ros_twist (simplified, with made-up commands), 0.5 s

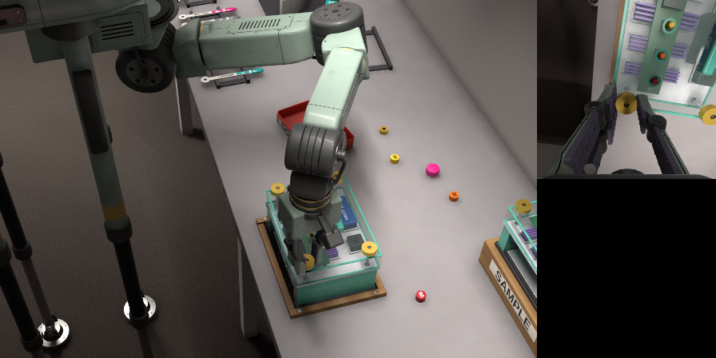R 391 -461 128, 0 0 -100, 99 16 0, 23. Base. Camera 110 -1181 1135, 20 66 -73, 96 -28 0

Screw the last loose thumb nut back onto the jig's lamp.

twist: {linear: {x: 0.000, y: 0.000, z: 0.000}, angular: {x: 0.00, y: 0.00, z: -2.03}}
gripper: {position: 0.014}
cmd_vel: {linear: {x: 0.000, y: 0.000}, angular: {z: 0.000}}
